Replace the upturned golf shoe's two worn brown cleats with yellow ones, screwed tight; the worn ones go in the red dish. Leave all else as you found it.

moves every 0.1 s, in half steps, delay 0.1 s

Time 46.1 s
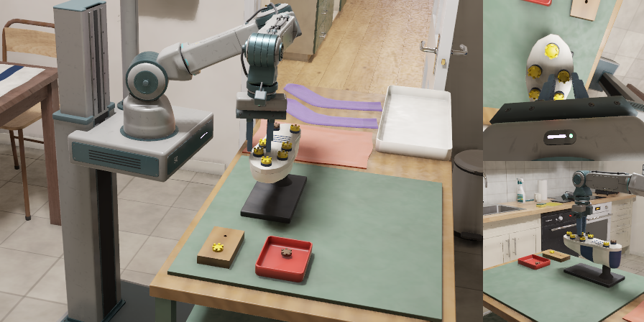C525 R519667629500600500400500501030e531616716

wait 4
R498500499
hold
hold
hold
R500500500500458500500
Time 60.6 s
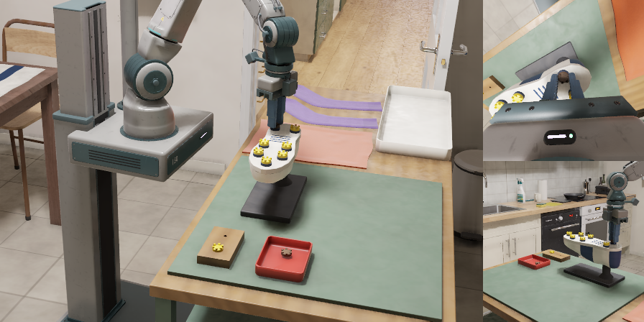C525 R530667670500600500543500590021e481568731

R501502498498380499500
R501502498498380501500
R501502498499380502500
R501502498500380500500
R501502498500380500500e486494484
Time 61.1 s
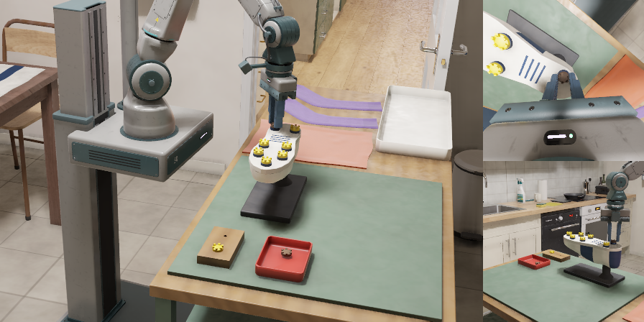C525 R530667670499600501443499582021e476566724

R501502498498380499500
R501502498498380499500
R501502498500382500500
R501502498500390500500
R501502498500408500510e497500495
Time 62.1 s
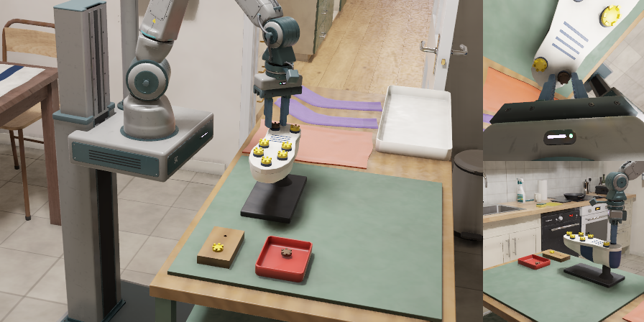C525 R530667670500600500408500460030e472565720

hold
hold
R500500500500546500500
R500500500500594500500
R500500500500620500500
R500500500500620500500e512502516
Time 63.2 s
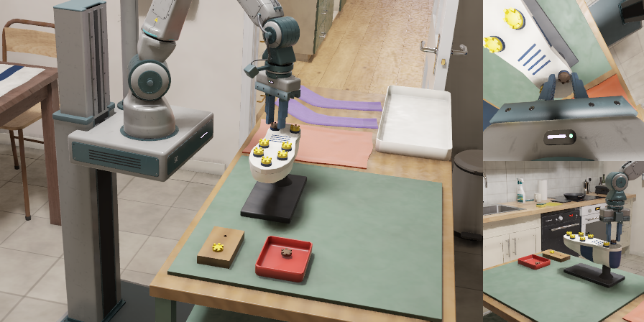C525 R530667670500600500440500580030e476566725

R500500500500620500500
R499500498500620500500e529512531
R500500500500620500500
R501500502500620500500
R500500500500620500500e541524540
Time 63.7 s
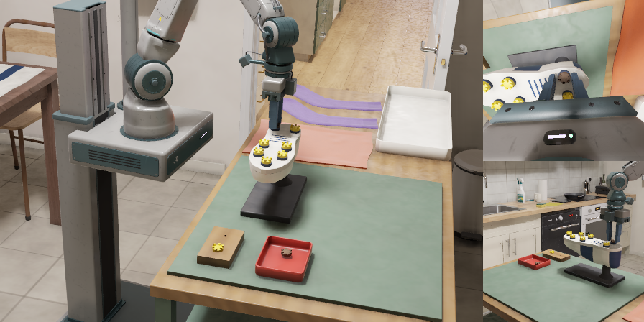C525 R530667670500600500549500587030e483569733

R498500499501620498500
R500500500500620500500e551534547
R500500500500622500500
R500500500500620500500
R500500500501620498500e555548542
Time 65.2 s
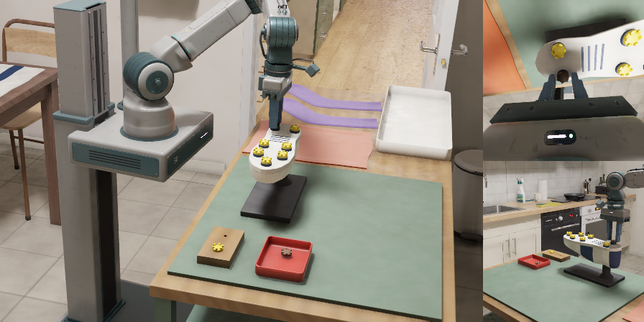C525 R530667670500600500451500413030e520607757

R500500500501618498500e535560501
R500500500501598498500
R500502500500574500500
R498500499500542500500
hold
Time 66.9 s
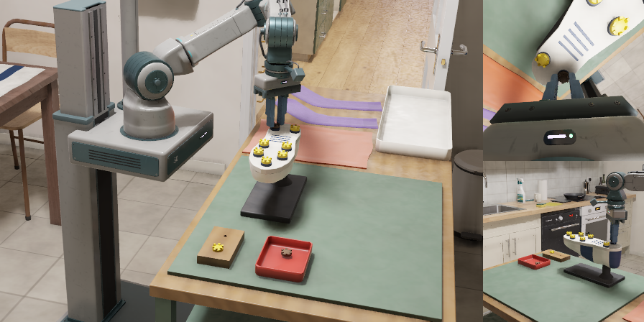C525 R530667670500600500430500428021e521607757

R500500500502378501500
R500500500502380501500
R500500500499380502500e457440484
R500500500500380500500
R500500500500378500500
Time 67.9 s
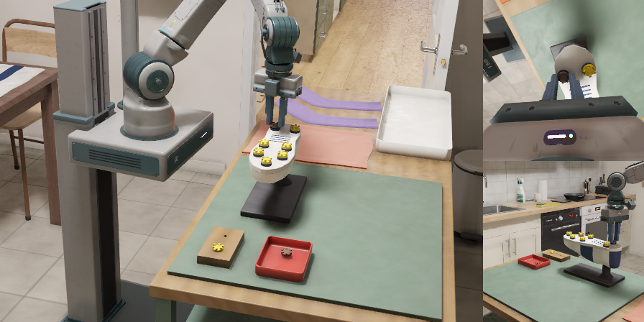C525 R530667670500600500597500476021e497578745

R501502498500380500500e449460457
R501502498500380500500
R501502498500380500500
R501502498500380500500e456474457
R501502498500380500500
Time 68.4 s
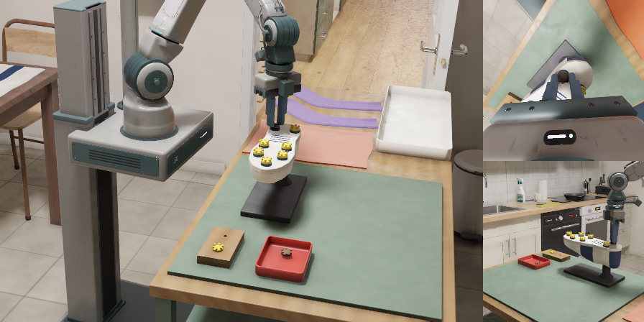C525 R530667670500600500569501572021e484569734

R501502498500380500500
R501502498500380500500e472486467
R501502498500380500500
R501502498500380500500
R501502498500380500500
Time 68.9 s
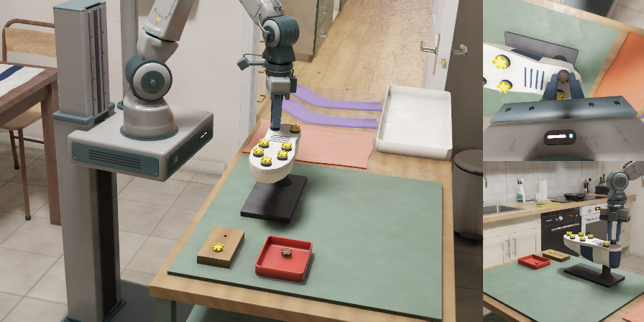C525 R530667670500600500472500596021e477566726

R501502498500380500500e488496484
R501502498499380502500
R501502498499380502500
R501502498500380500500
R501502498500380500500
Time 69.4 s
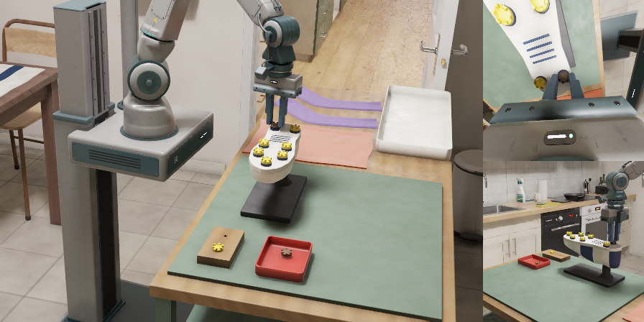C525 R530667670500600500406499534021e474565722

R501502498498390499500
R501502498498408499510
R501502498500444500509
hold
R500500500500496500500
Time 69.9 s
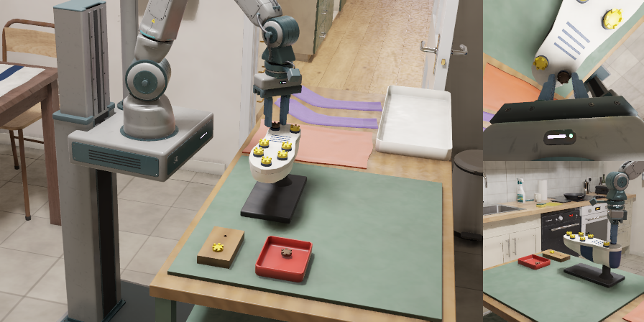C525 R530667670500600500412500452030e472564719

hold
hold
hold
hold
R500500500500540500500e506502510
R500500500500580500500
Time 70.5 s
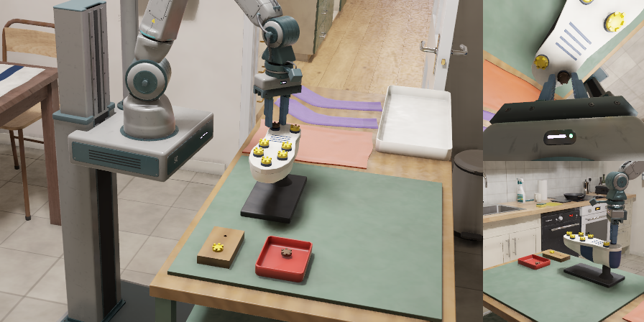C525 R530667670500600500412500452030e472564719

R500500500500606500500
R500498500500614500500
R500500500501620498500e512502516
R500500500501622498500
R500500500500620500500
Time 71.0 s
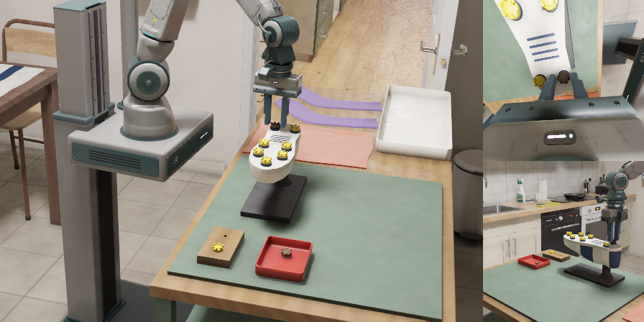C525 R530667670500600500415500553030e474565723

R500500500500620500500
R500500500500620500500e519508522
R499500502500620500500
R500500500500620500500
R500500500501622498500e529512531
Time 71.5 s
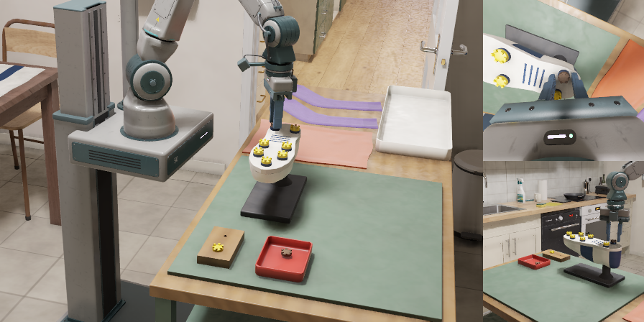C525 R530667670500600500493500600030e478566727

R500500500501622498500
R500500500500620500500
R500500500502620501500e543524541
R498500499502620501500
R500500500500620500500
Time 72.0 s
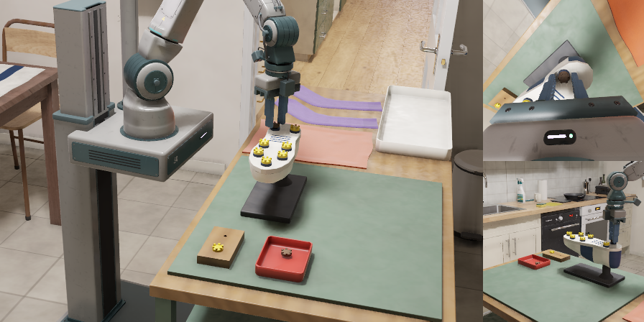C525 R530667670500600500588500547030e488572738

R500500500500620500500e552538545
R500500500500620500500
R500502500500620500500
R500500500500620500500e555552540
R498500499500620500500
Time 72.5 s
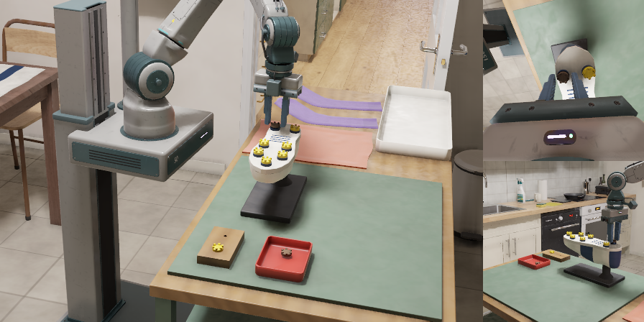C525 R530667670500600500590500456030e499580747

R500500500500620500500
R500502500498620499500e552562529
R500500500498620499500
R500500500500620500500
R500500500501620498500e544562512
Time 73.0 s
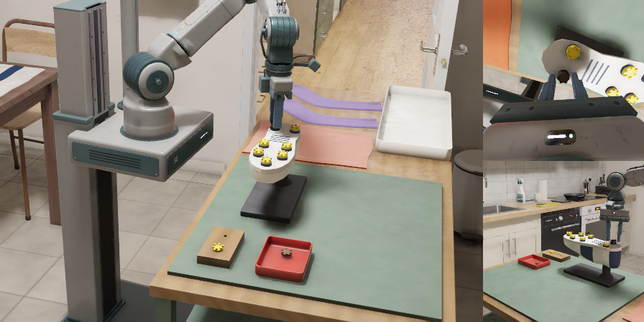C525 R530667670500600500497500400030e514598756

R498502499501620498500
R499502502500620500500
R500500500500616500500e536558504
R501500498500596500500
R500500500500570500500
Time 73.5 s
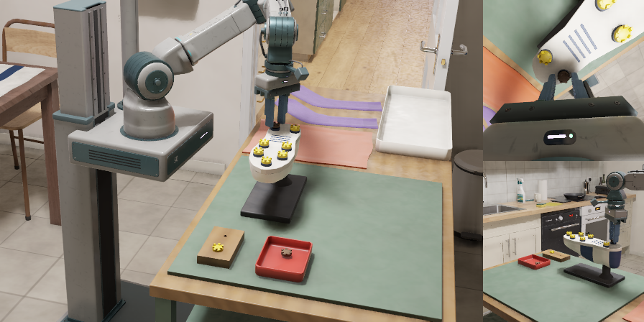C525 R530667670500600500419500442030e522610757

R500500500500536500500
R498500499500514500500
hold
R500500500500500500470
hold
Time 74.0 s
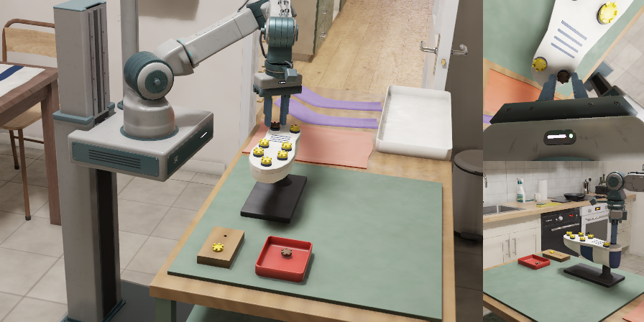C525 R530667670500600500407500463022e525614757

hold
hold
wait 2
R500500500500470500500
R500500500500438500500e485474500
R500500500500408500500
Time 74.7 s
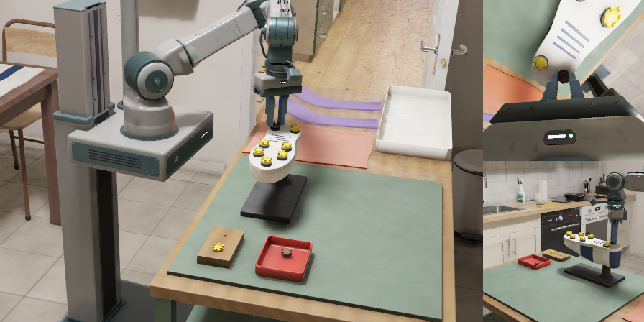C525 R530667670500600500416500445021e523612757

R500500500500392500500
R500500500502382501500e463440492
R500500500502380501500
R500500500500380500500
R500500500500378500500e455440484
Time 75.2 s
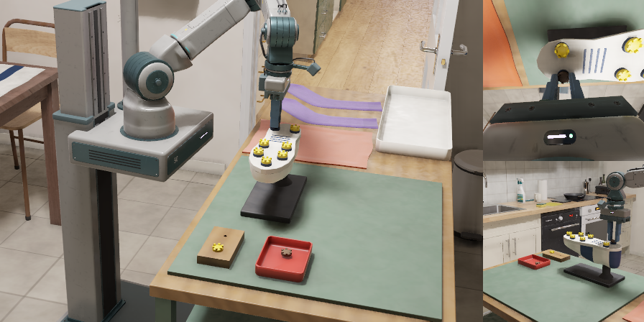C525 R530667670500600500490500401021e516601756

R500500500502378501500
R500500500501380502500
R500500500502380501500e450442470
R500500500502380501500
R500500500502380501500
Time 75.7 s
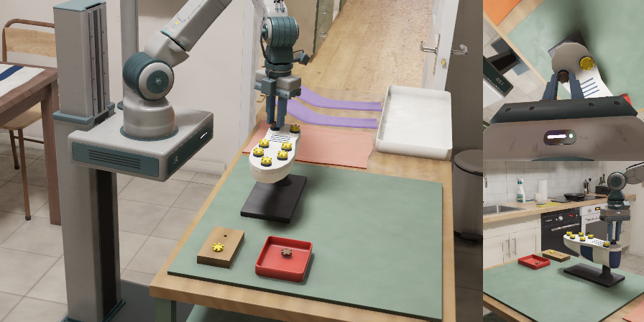C525 R530667670500600500587500450021e501583749

R500500500499380502500
R500500500499380502500e449458457
R500500500501380502500
R500500500501380502500
R500500500500380500500e456472457
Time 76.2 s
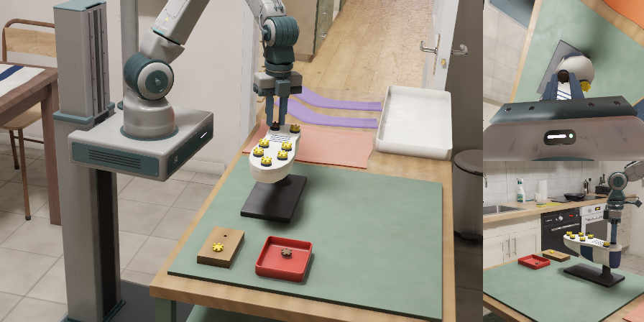C525 R530667670500600500587500550021e488571738

R500500500500380500500
R501500498499380502500
R501500498499378502500
R501500498500378500500e472488472
R501500498498380499500
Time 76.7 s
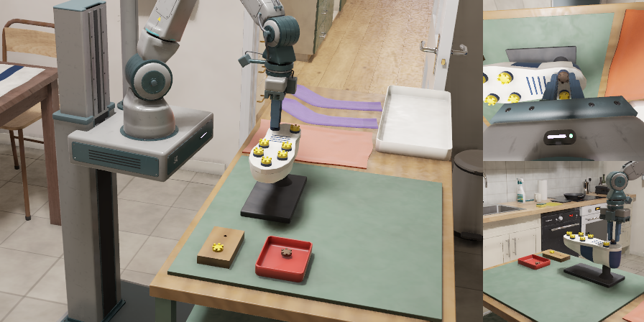C525 R530667670500600501510499600021e480567729

R501500498498380499500
R501498498498380499500
R501498498500380500500
R501496498498380499500e487494488
R501496498498380499500
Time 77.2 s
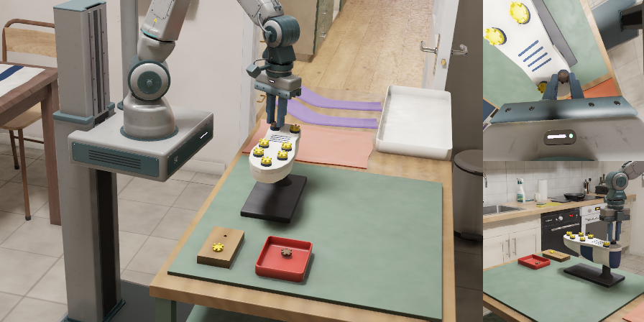C525 R530667670499600501413499550021e474565723

R501494498498380499500
R501494498500384500500
R501494498500404500500
R501496498500430500500
R500500500500462500500
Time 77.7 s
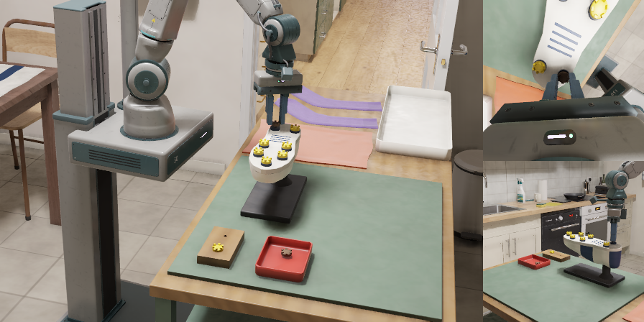C525 R530666670500600500405500469021e472564720

hold
R499500502
hold
hold
R501482498500504500500
R499464489500508500500
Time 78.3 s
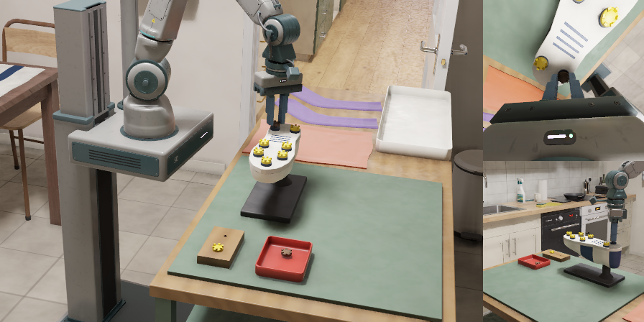C525 R530666670500600500409500459021e471564720

R498460454500512500500
R499470413500514500500e538514483
R500486386500514500500e562524471
R500494380500514500500e567530458
R496498379498514499500e566534448
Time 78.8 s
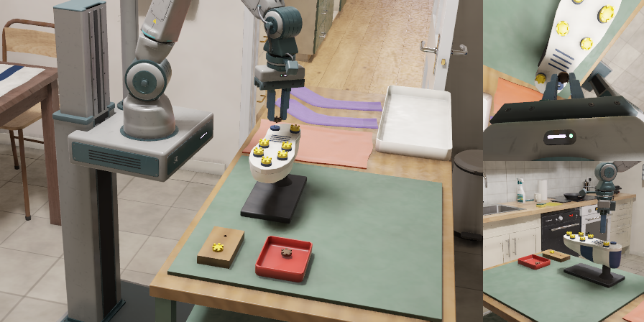C525 R530659656500600500405500468021e477566717

R496500377498514499500
R498502377498514499500
R498502377500516500500e540546415
R498510379500516500500
R497522381498514499500
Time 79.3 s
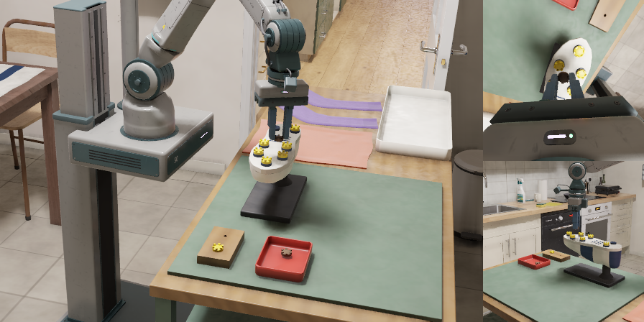C525 R530659625499600500402499480021e491576700

R499540390498514499500
R499556396498514499500
R498568400499514498500
R500574402499514498500
R501576407498514499500
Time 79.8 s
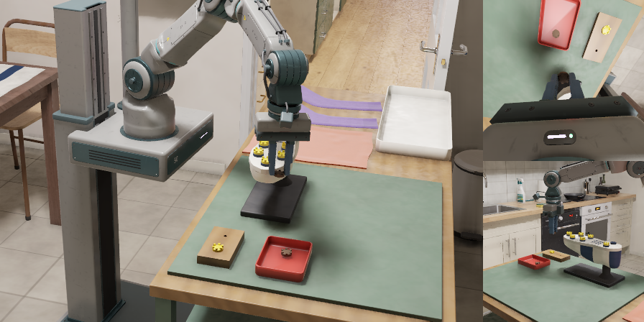C525 R529669597499600500400499492021e498593677

R501578407500514500500e508604417
R501580411498516499500
R501582419498514499500
R501570444498512499500
R500552471498510499500
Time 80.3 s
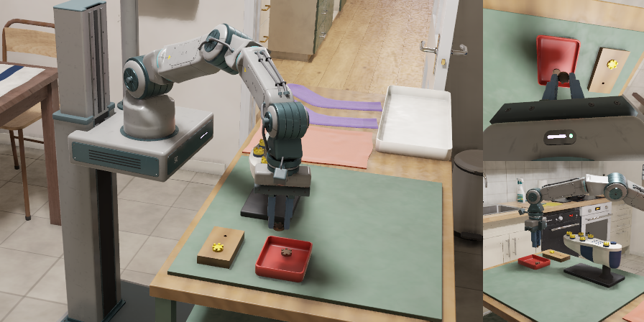C525 R529691573499600500400499506021e498623653

R503526490
hold
hold
hold
R501508502
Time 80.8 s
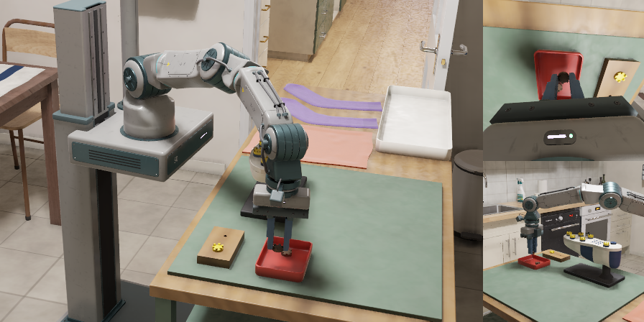C525 R529696571500600500400500510021e498626652

R501518502
R499532502
R500538500
R500536500
R502524501500500500510
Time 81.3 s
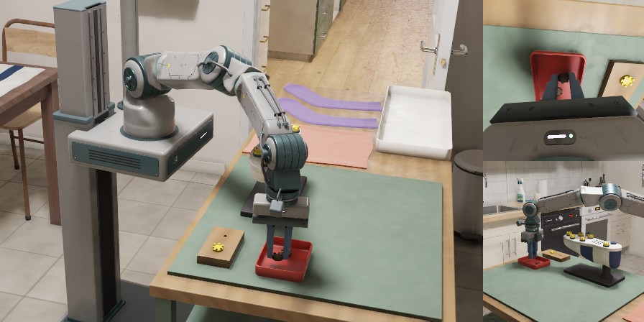C525 R529703571499600500400500510021e499628652

R500512500501500498509
R499504502
hold
hold
hold
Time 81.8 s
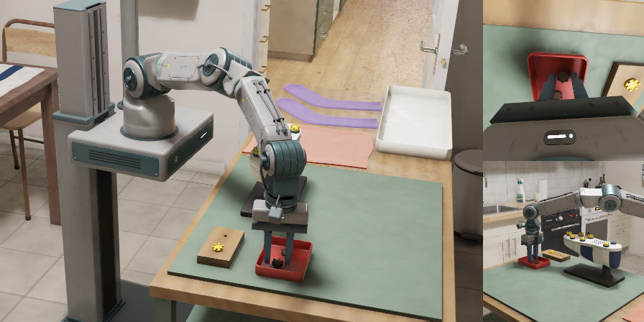C525 R529705571500600500400500510030e499629652

hold
R500484500500504500500
R496466501500506500505
R471450507500510500500
R442450515500510500500
R418466521500512500500e491424533
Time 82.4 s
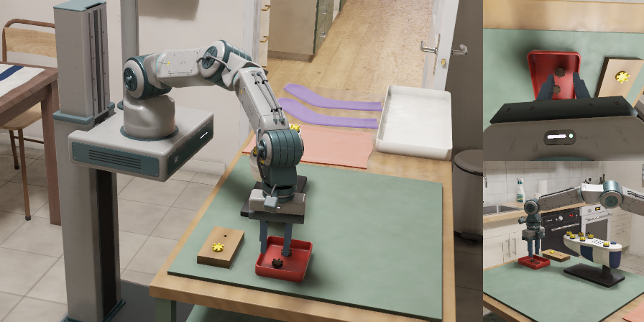C525 R526698572500600500401500515035e498624653

R406484526499512502500
R401498527501512502500
R406498526502512501500
R422500518500510500500
R449500513500508500500
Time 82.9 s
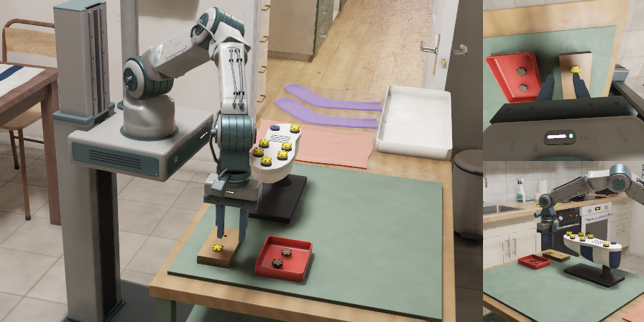C525 R501695578500600500403500525035e492605660

R475500508
hold
R498500499
hold
hold
R500506500500500500497
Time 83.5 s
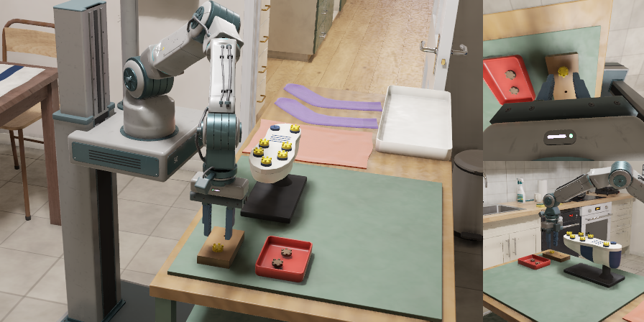C525 R498695579500600500404500527035e491604661

R502514501
R502526501
R500532500e510518494
R500530500
R500522500
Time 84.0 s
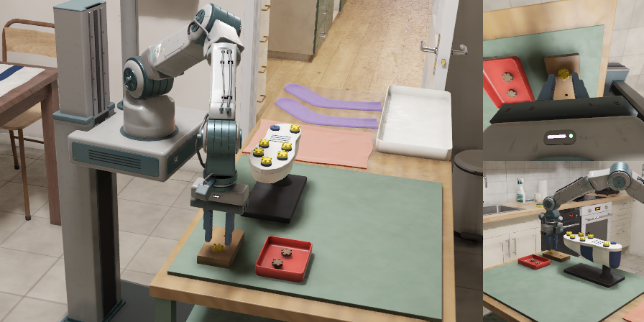C525 R498700579500600500404500527032e493607659

hold
hold
hold
R500500500500500500468
hold
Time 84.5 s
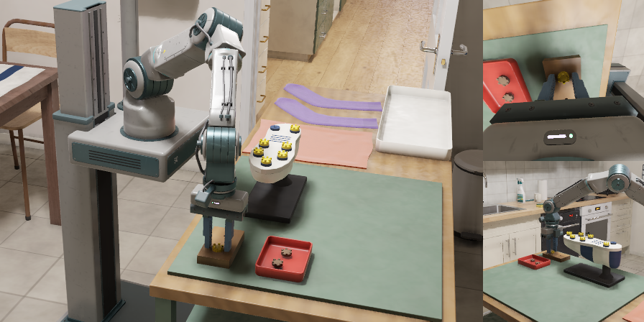C525 R498702579500600500404500527032e493607659

hold
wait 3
R502480501500494500500e489486501
R501456502500486500500e476468506
R506422516500478500500e459440520
R511400534500474500500e451424534
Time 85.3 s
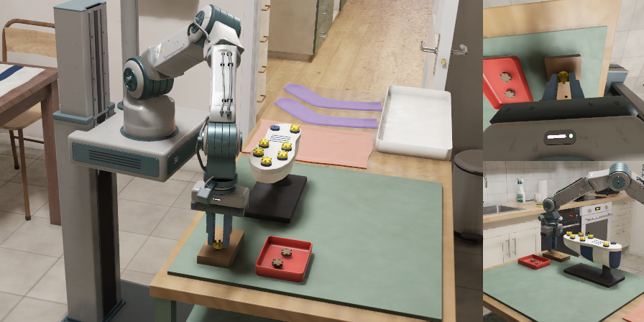C525 R499698579500600500403500523021e490605659

R516386546500472500500e448416546
R518386555500472500500e457424552
R521392560502472501500
R525398567502472501500
R531416583502472501500
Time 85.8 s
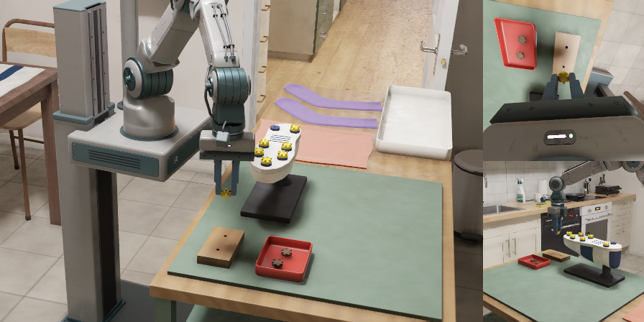C525 R502672590500600500400500500021e480586671

R535438599500474500500
R540468612500472500500
R543486617502472501500
R542498619502472501500
R543500617502472501500
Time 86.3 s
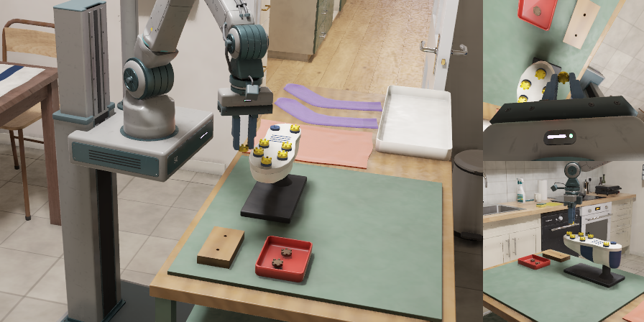C525 R511659615500600500403500475021e474572691

R542500619500472500500
R544500620500472500500
R542500619500472500500
R542500619502474501500
R543502617502474501500
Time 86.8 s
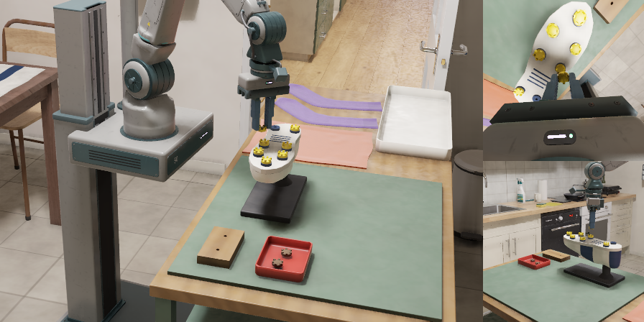C525 R521658645500600499412500453021e467565706

R540502612502474501500
R531508585502476501500
R518512555500480500500
R508510523
R504504507501496498500
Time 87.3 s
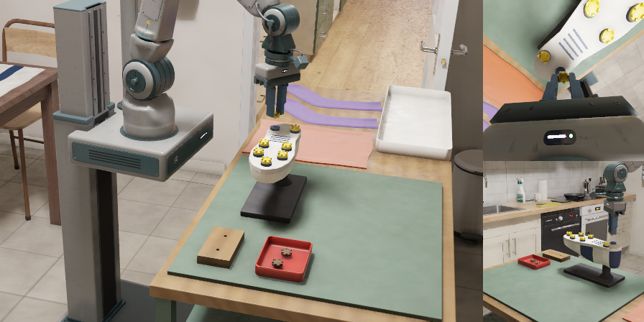C525 R530660669499600500424499435021e464563714

hold
hold
R500500500
R499502502500498500500
R499506502500494500500
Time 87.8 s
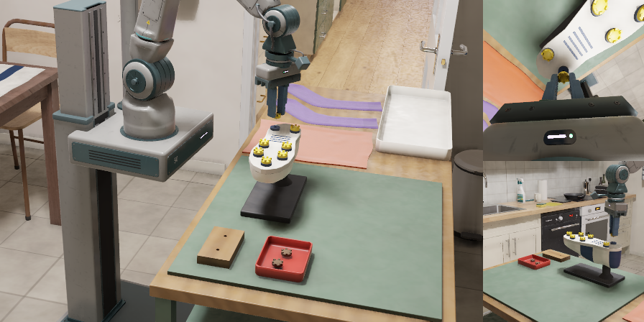C525 R530661670500600500425500434021e464563714

R498514499500490500500
R498522501500488500500
R498524501500488500500
R499520502500490500500
R500514500500494500500
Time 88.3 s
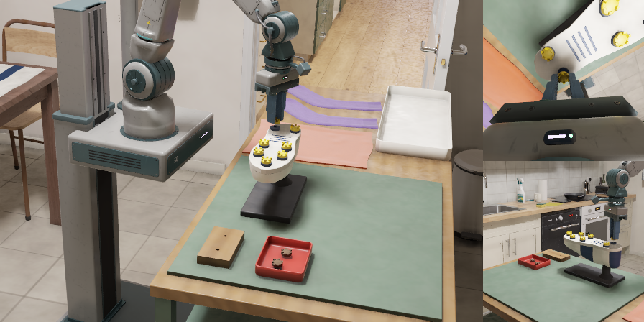C525 R530665670500600500431500427021e465563713

R500512500
R500508500
hold
hold
R499506502502526501500
R499506502502556501500
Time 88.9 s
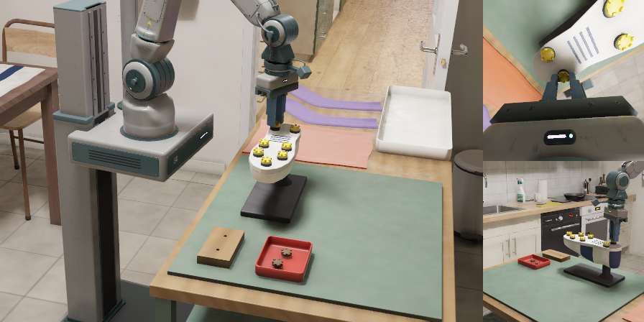C525 R530666670500600500432500427021e466564713

R499506502502588501500
R499506502502608501500
R499506502502620501500
R499506502500622500500
R500506500501622498500
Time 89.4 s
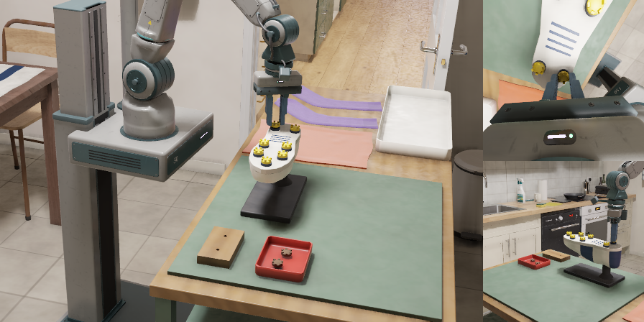C525 R530666670500600500400500491021e467564713

R500506500501622498500e510500509
R500504500502622499500
R500504500500622500500
R500504500500624500500
R500504500501624498500
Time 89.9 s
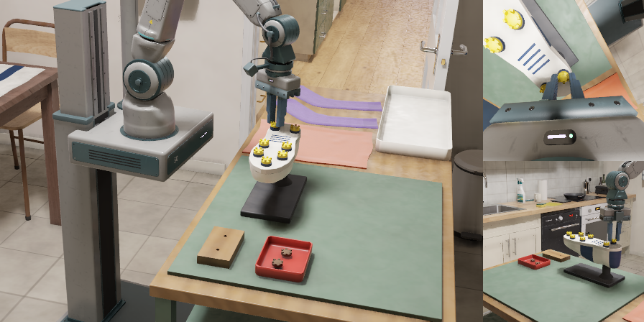C525 R530667670500600500451500587021e468564715

R500504500501622498500
R500504500501622498500
R500504500502622501500
R500504500502622501500
R498504499501622498500
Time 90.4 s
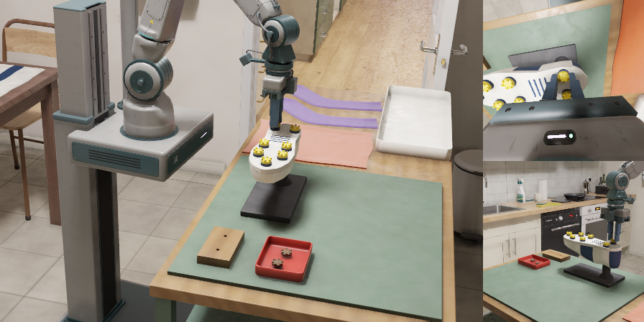C525 R530667670500600500551500586021e470564717

R498504499501624498500
R498504499501624498500
R498504499502622499500e513504514
R498504499502622499500
R498504499501622498500
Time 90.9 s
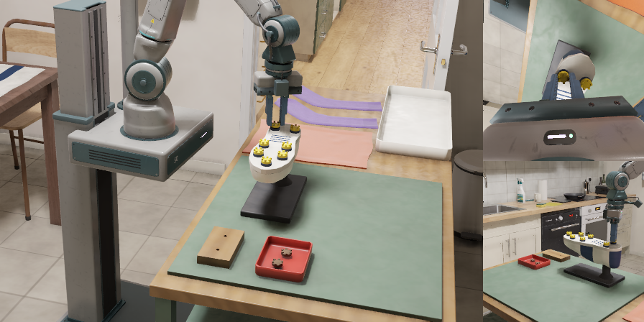C525 R530667670500600500600500499021e472564720

R498504499501622498500
R498504499501622498500
R498504501500624500500
R498504501500624500500
R498504501500622500500
